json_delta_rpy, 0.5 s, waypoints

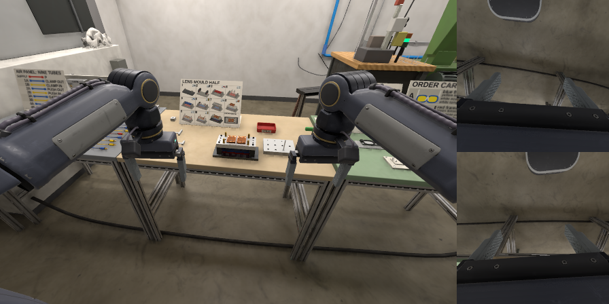R 397 -203 268, 0 0 -100, 0 100 0, 110. L 404 188 268, 0 0 -100, 0 100 0, 110. Base. Head 1 36. Camera 59 2 599, 81 2 -59, 3 -100 0

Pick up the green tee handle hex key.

{"right": {"position": {"x": 0.5, "y": 0.1, "z": -0.1}}, "left": {"position": {"x": 0.5, "y": 0.1, "z": -0.2}}, "base": {"forward": 139.2, "left": 18.6, "turn_left": -2.0}}
